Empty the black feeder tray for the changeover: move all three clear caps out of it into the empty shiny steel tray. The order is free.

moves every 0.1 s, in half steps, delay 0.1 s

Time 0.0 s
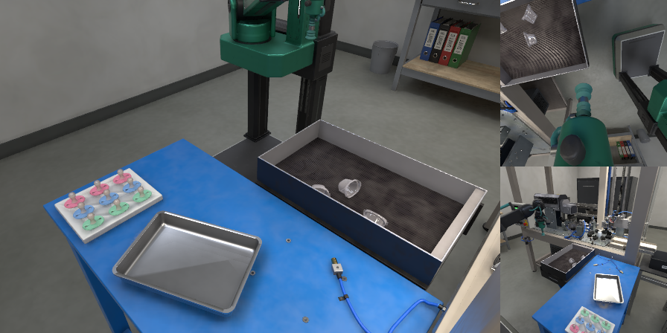C538 R536562454500600500428500570040e531523477

hold
R502512490498500502500
R505530474492500500500
R507550456489500502500
R509568443487500502500
R511576435487500502500
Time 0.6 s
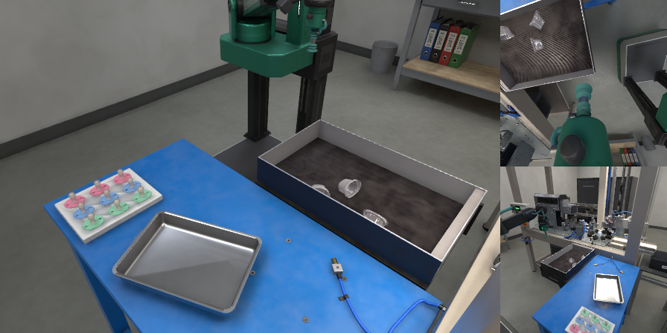C538 R537572446499600493428504570040e533532472

R511580433487500502500
R511580433487500504500
R513582431487500504500
R513582433487500502500
R511582433487500502500
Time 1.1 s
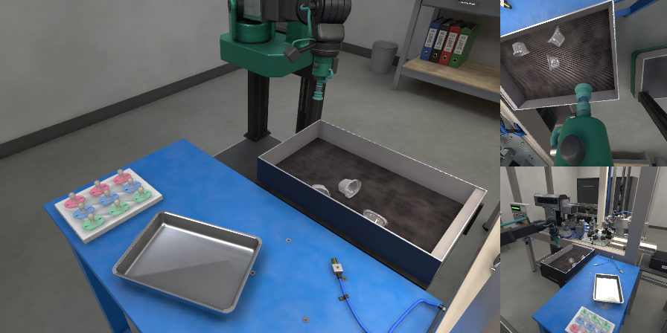C538 R540595427496598482428510569040e537551460

R511582435487500502500
R511584435487500502500
R508582440487500502500
R506576448487500502500
R501564462487500504500
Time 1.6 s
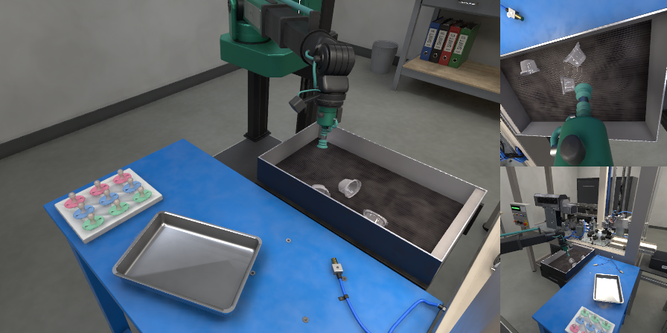C538 R543616411495596472428516567040e540571449

R499548475487500504500
R498530487
R501512496496500499500
R500502498498500500500
hold
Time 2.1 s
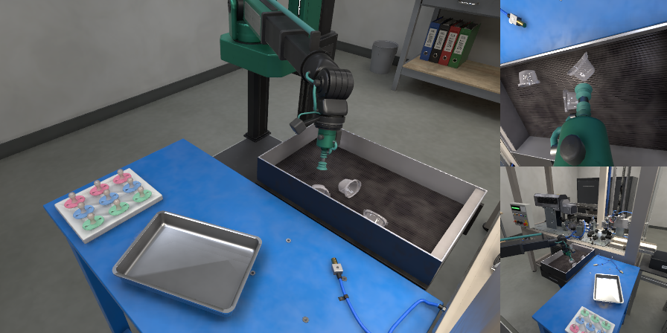C538 R543623407493594466428519566040e540578448

R500500500500500500460
R498512498500500498500
R496530491499498496500
R494538487499498496500
R494536487499500496500
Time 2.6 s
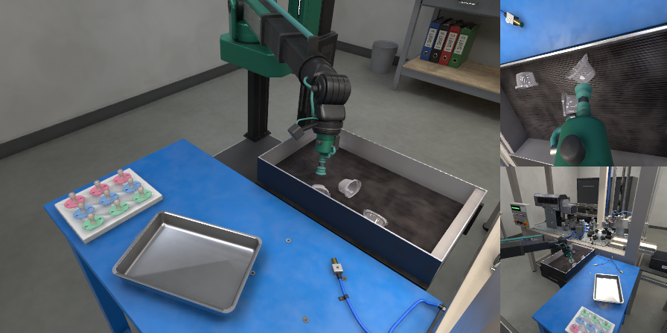C538 R542629406495594465428521566000e539583447

R496528489
R498520491500500498500
R499512496
R500506498
R500502498
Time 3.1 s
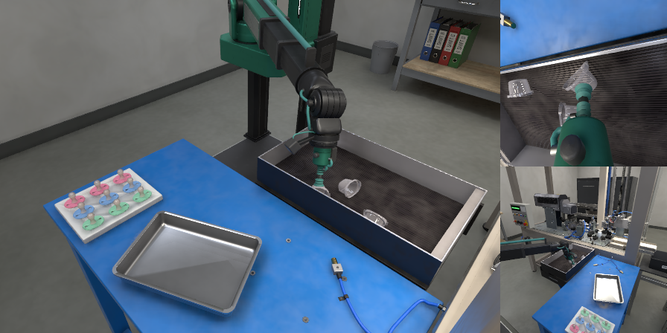C538 R542634404497594465428522566000e538587445

hold
hold
R500498502
R500484502
R498466500
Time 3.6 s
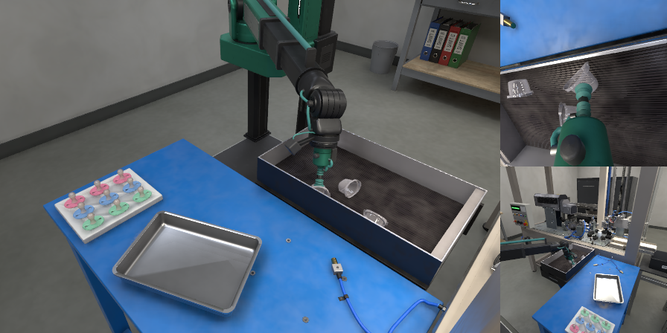C538 R542633404497594465428522566000e538586445

R494446497
R491436494
R485434493
R483444493
R489468496
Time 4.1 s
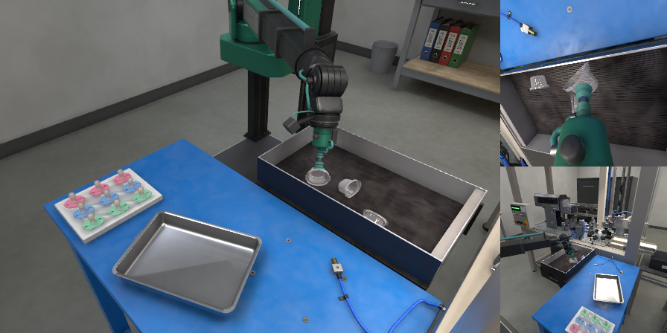C538 R539617402497594465428522566000e535573444

R496490497
hold
hold
R478496489
R451492478
R427492467
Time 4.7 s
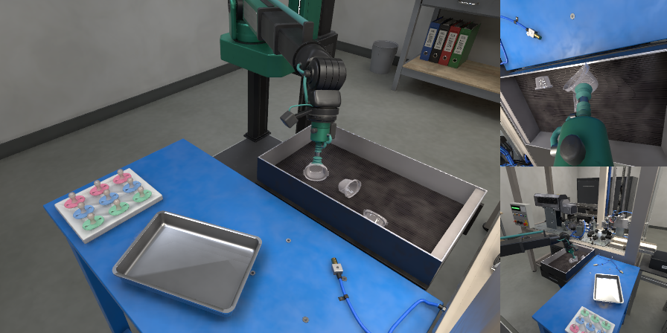C538 R535615401497594465428522566000e531571441

R414494461
R403496454
R399498454
R399498454
R399500456
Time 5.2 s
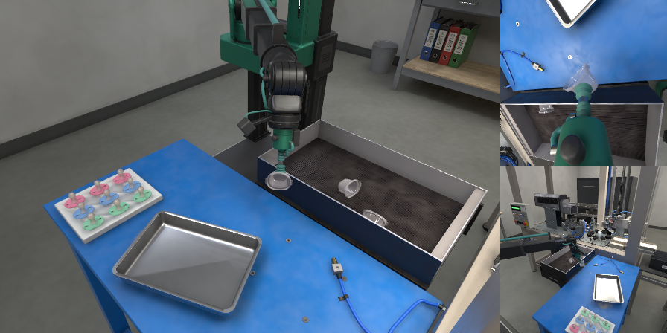C538 R511614390497594465428522566000e509570430

R401500456
R401500454
R399500454
R401504454
R401512454
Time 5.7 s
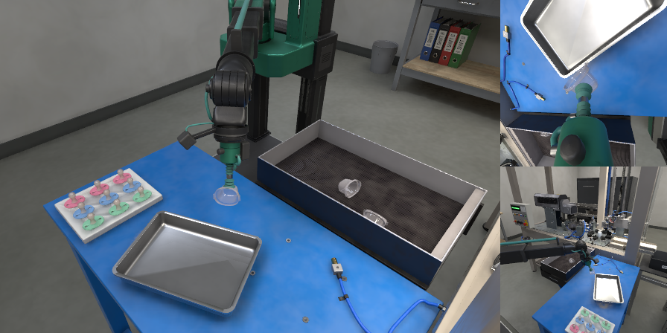C538 R485614378497594465428522566000e486570418

R403522456
R416540463
R429556468
R449566478
R470566486
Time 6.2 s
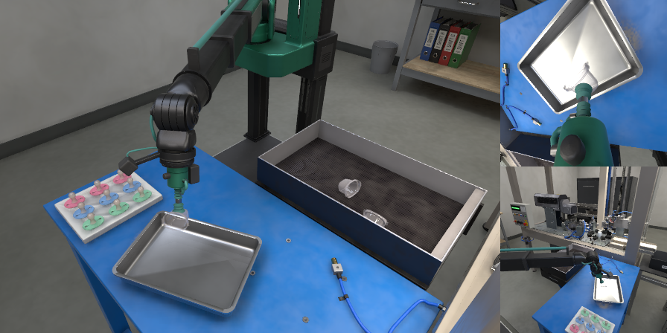C538 R462624367497594465428522566000e467581408

R489558496
R496548497
R500536500
R500522500
R500508500
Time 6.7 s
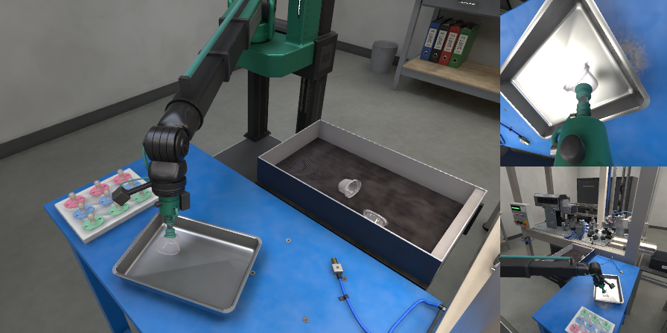C538 R460637366497594465428522566000e466591408

hold
hold
R500500500500500500530
hold
hold
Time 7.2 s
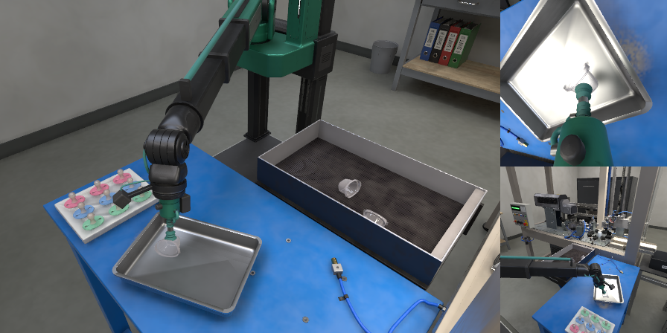C538 R460638366497594465428522566000e466591408

hold
hold
hold
R500494502
R501482506
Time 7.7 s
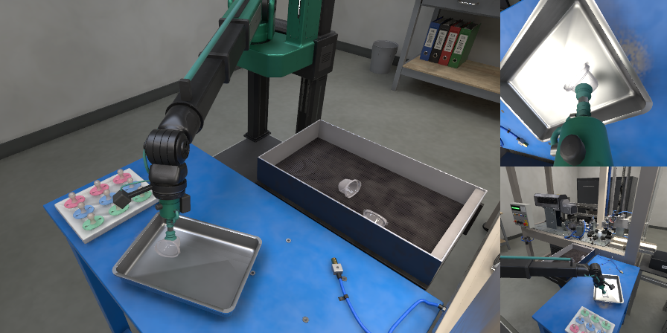C538 R460637366497594465428522566040e466591408

R502462511
R502440513
R500444510
R499472504
hold
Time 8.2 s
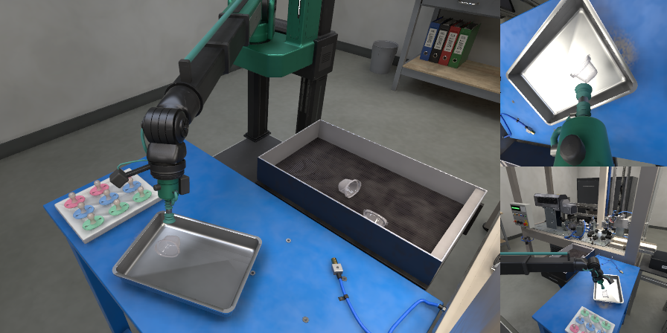C538 R460627369497594465428522566040e466581410

hold
hold
R520484502507500497500
R546470503513498494500
R575464502518498493500
R593468504518500493500
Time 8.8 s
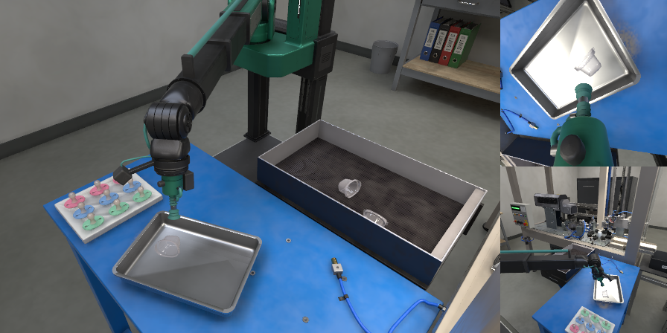C538 R467623369500596471428520566040e472576407

R607474505518500493500
R611484505516498491500
R611492504516498491500
R611496504518498493500
R613498504518500493500
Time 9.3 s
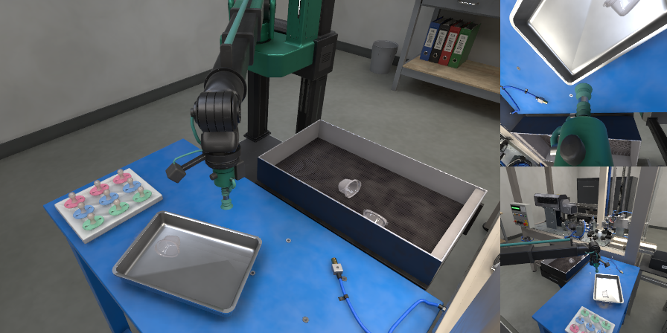C538 R495618370506599486429514569040e496571401

R613498504518500493500
R613498504518498491500
R613500504516498491500
R613502504516500493500
R615504504518500493500
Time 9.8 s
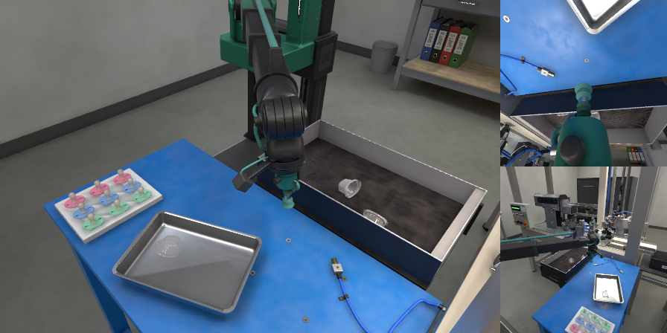C538 R525618371513599502429508570040e520571394

R613506506518498491500
R611510505518498491500
R603514504518498493500
R591518502518500493500
R567520503518500493500
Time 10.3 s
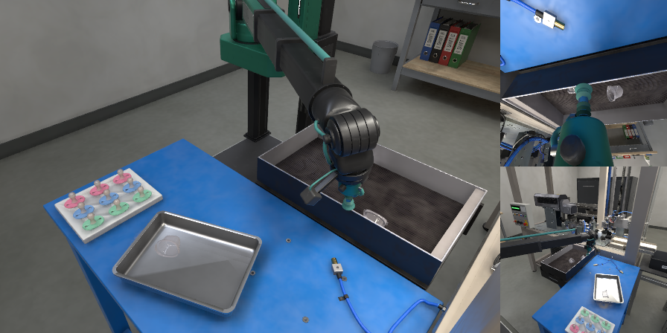C538 R554620372519597518428501570040e543575387

R546520503516498493500
R524512501
R508504500505500497500
hold
R500500500500500500500
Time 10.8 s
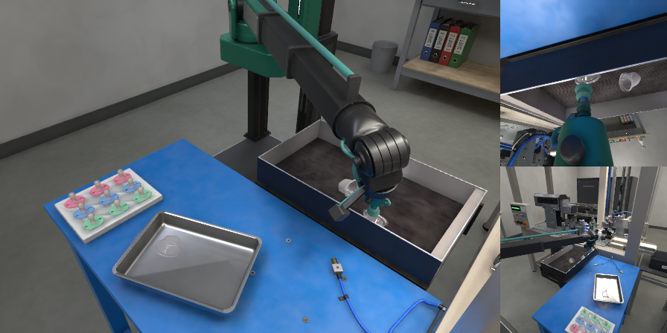C538 R563624372523593527428497569040e547579384

R500504502500500502460
R505518507
R508534510502500502500
R510538510503500505500
R508530510
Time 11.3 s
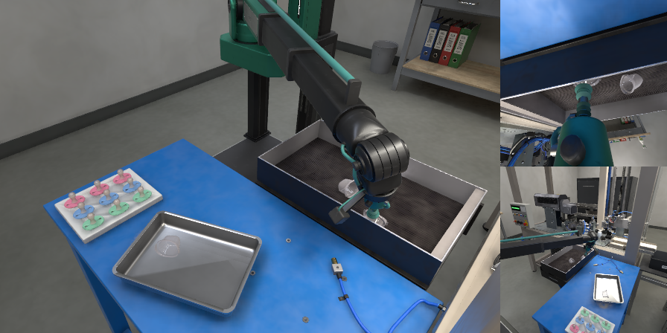C538 R564629374521594528428496569000e550584385

R507522507502498502500
R503518505
R502512502
R500506502
R500502502
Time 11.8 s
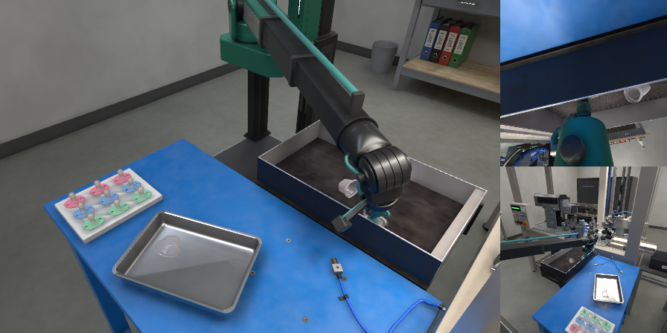C538 R566634375519594529427494568000e551587386

hold
hold
R500484500
R500466500
R494444499
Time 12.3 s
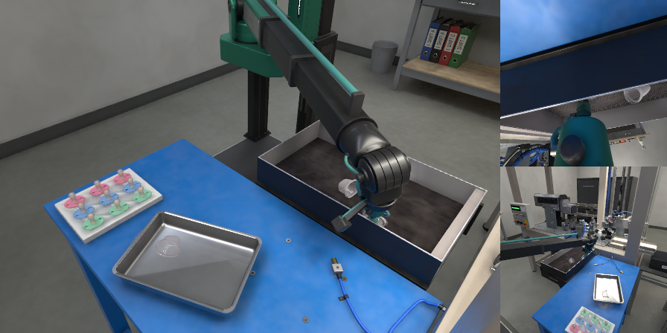C538 R566632375519594529427494569000e551584386

R488434498
R482432497
R482444497
R489466496
hold
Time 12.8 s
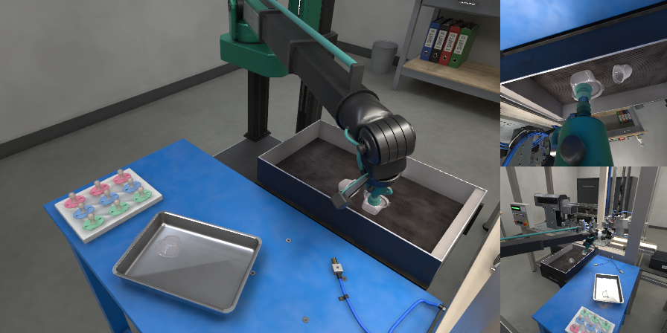C538 R562617375519594529428494569000e548573385

R500500500
hold
R496500499
R477496493
R452492486
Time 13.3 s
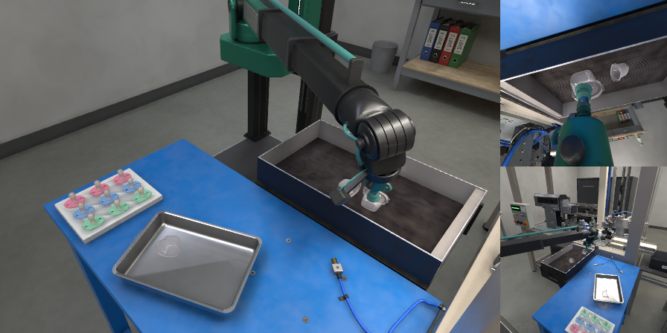C538 R560616374519594529427494568000e546571385

R427492479
R409494476
R397496474
R393496473
R396498471
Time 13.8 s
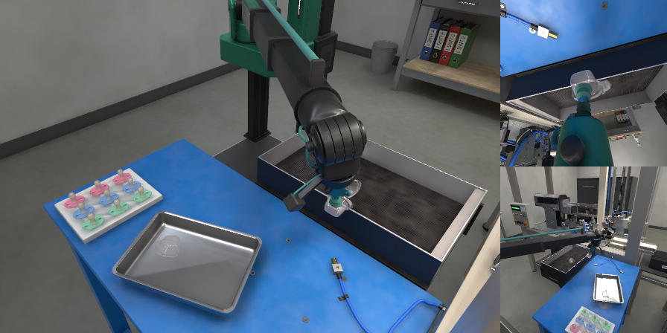C538 R536614368520594529427494569000e524570379

R396500471
R394500471
R392500471
R394500471
R396500471
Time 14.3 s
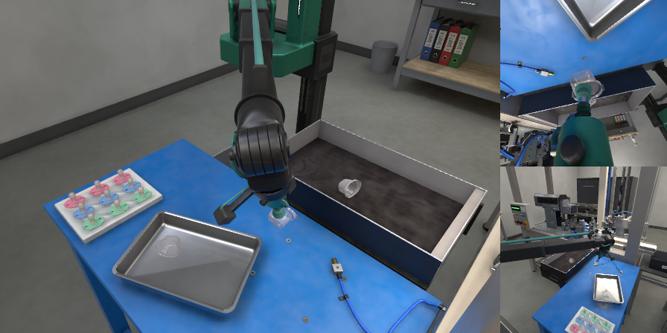C538 R509614360520594529427494569000e499570371

R394500471
R394504471
R394512471
R399524474
R416538480
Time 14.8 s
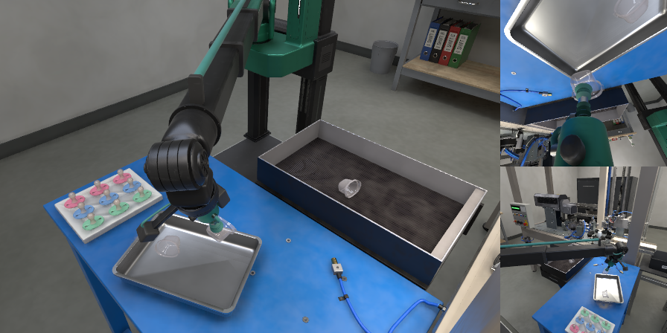C538 R481617352520594529427494569000e474572363

R449532488
R480516496
hold
hold
hold
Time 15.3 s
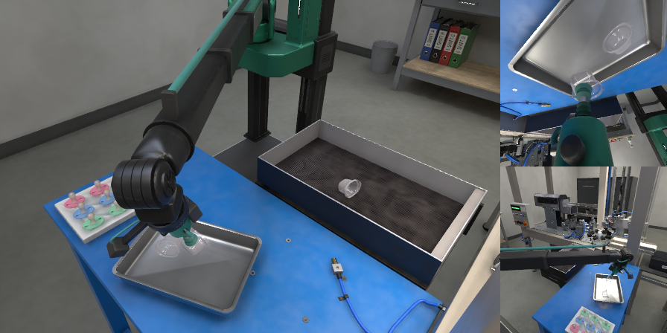C538 R474621351519594529427494568000e468576362

R520514504
R539532510
R546548513
R542554512
R531552508
R518544503
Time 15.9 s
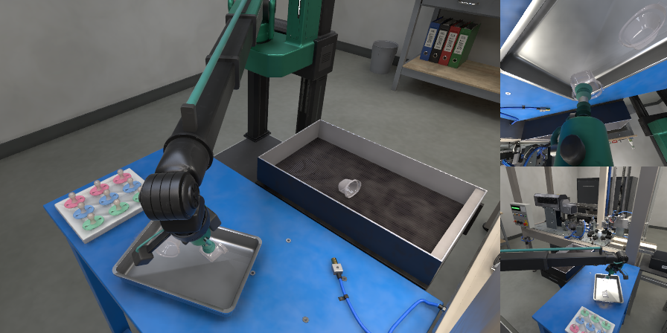C538 R483631354519594529427494568000e477586364

R506534501
R502520502
R500508502
hold
hold
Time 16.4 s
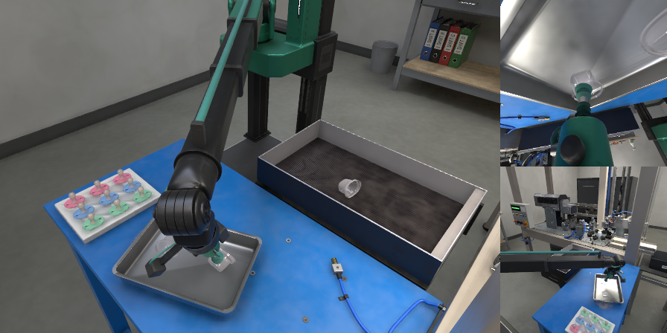C538 R485638354519594529427494569000e478591365

R500500500500500500530
hold
hold
hold
hold
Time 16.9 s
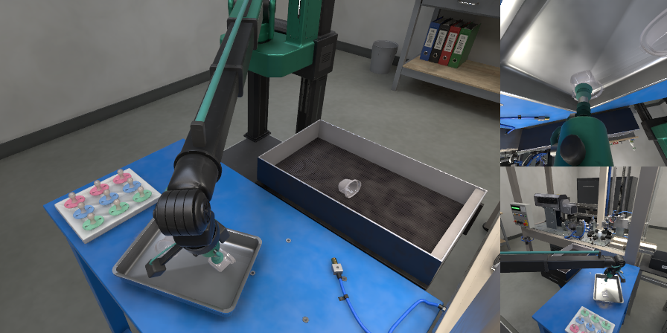C538 R485638354519594529427494569040e478591365

hold
R498498498
R497488495
R495474493
R493450493
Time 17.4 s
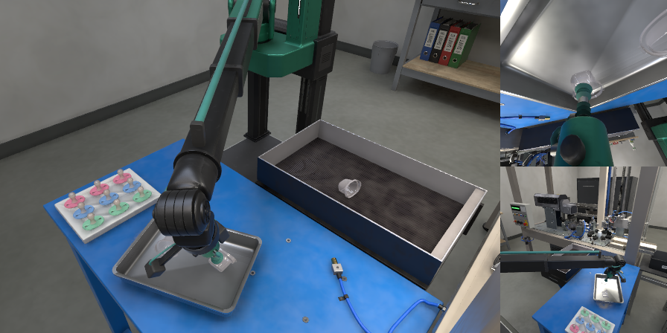C538 R485636353519594529427494568040e478589364

R493438493
R495456495
hold
R500500500
hold
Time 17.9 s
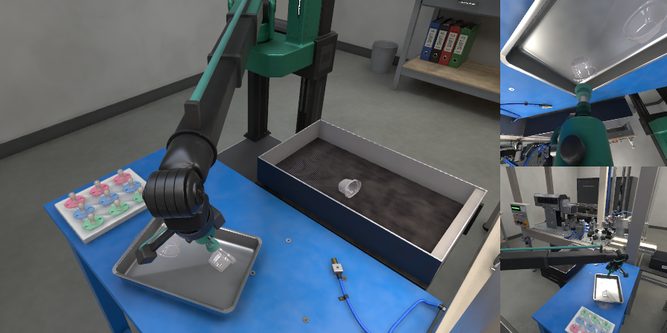C538 R483626352519594529427494569040e477581363

R504498503498500500500
R514486511492502498500
R530472524488502500500
R551466543486502499500
R568468556484502499500
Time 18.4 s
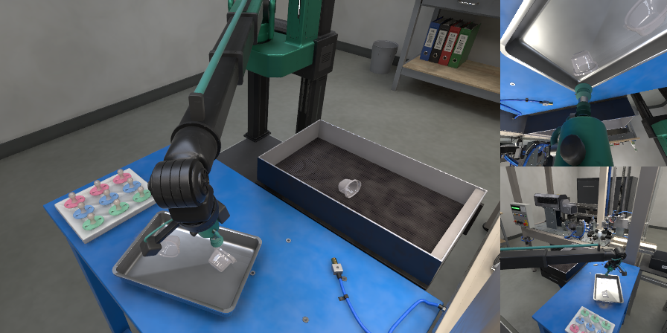C538 R488623355520595523428498569040e482576371

R579476562484502499500
R581482567484502499500
R583490567484502499500
R581494565484502499500
R581496565484502499500
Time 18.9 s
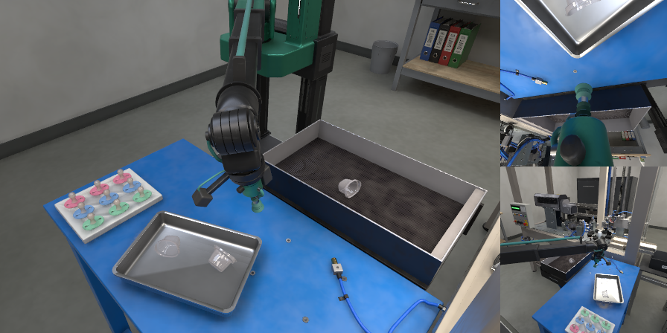C538 R509618372521597509429509570040e501572395

R583500567484502499500
R585500568484500501500
R581500565485500501500
R583502567486502499500
R579504564484502499500
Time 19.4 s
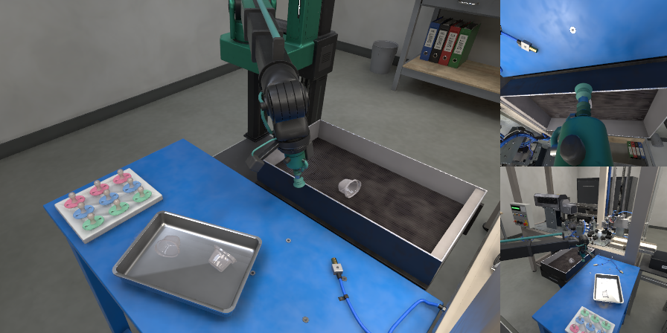C538 R531618390521598494430519569040e520572420

R581508567484502499500
R581510565484502499500
R576516560484502499500
R563518551484502499500
R546520537486502499500
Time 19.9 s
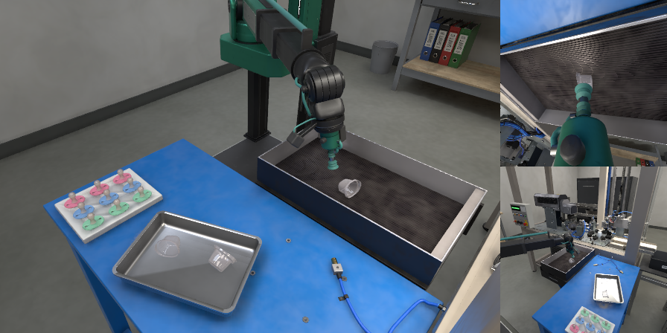C538 R550620405521596481431528567040e535575439

R533518527485502501500
R516510513490500500500
hold
hold
R500500500
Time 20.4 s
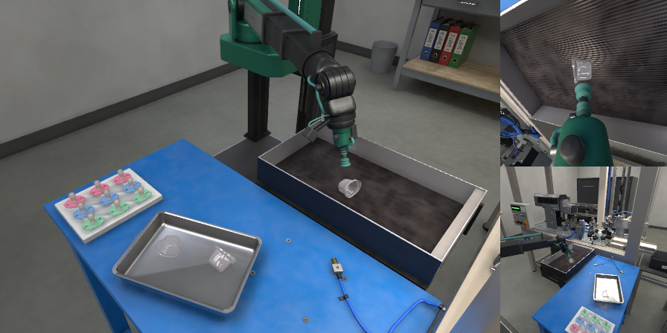C538 R557624411521593471432535564040e541579449

R500504500502500500460
R503518494505500497500
R504534489506498491500
R507538487506498489500
R506532489505498493500
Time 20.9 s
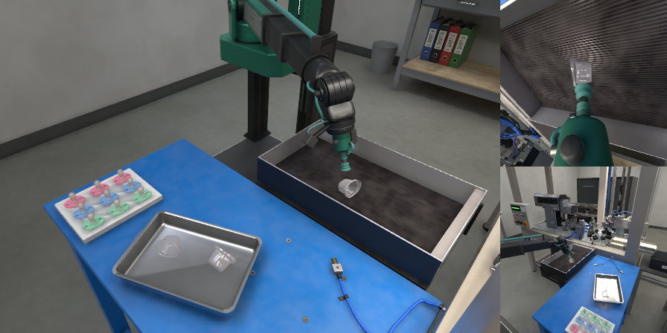C538 R558629410525593474433536565000e540584446

R506524491
R503516494
R502510498
R502506498
hold
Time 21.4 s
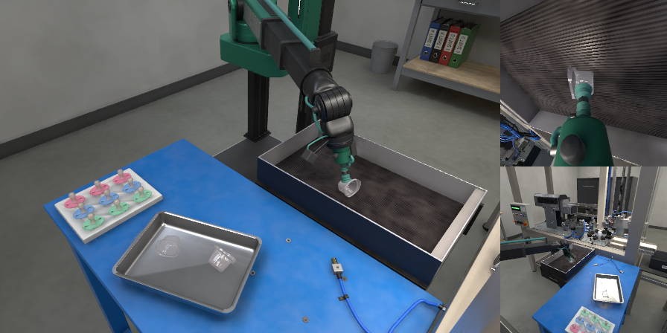C538 R559634408527593476433536565000e541588444

hold
hold
R500484500
R498466500
R494444499
R491434496
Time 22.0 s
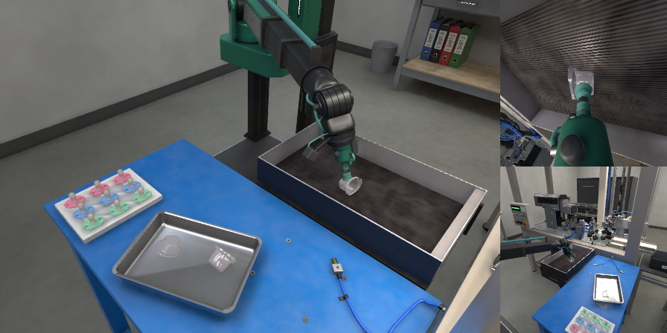C538 R559629408527593476433536565000e540582444

R485434491500500498500
R484444489
R489468492
hold
hold
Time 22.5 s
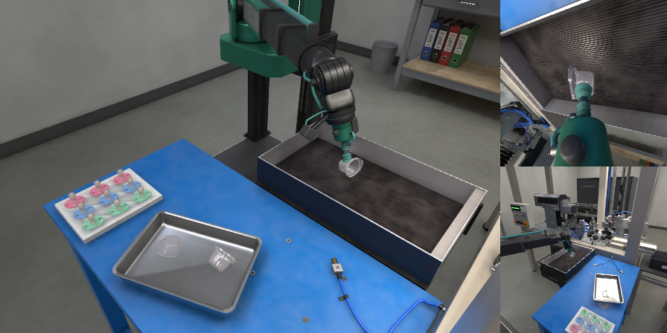C538 R556616406528593477433536565000e538572442

hold
R478496488
R453492470
R427490455
R413494446
R405496443
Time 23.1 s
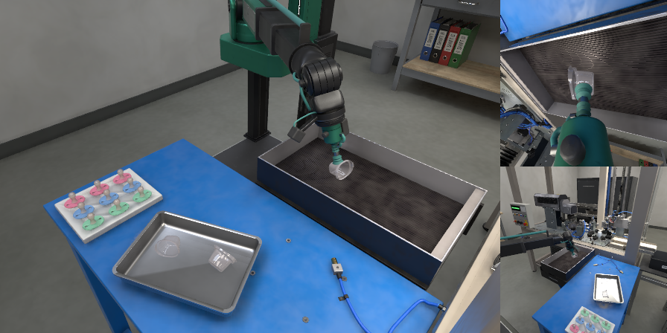C538 R547615401528593476433536565000e530571437

R404498440
R402498440
R404500440
R406500441
R404500440
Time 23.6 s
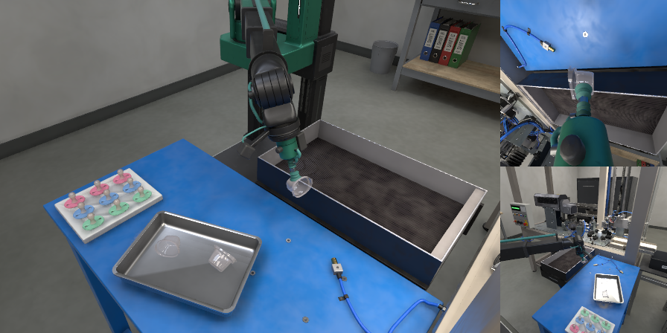C538 R519614383528593477433536565000e503570418

R402500440
R402500440
R402500438
R404502440
R402508440
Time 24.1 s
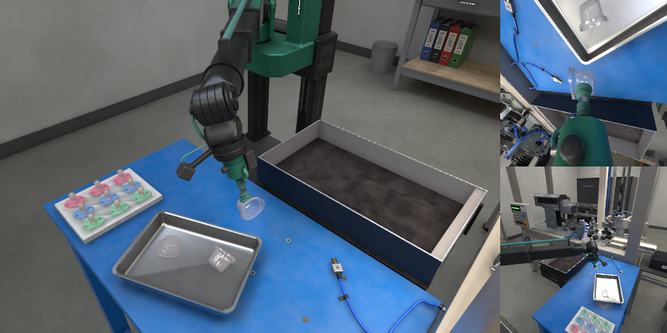C538 R494614367528593477433536565000e480570402

R404518440
R417536447
R427554455
R445566467
R465568479
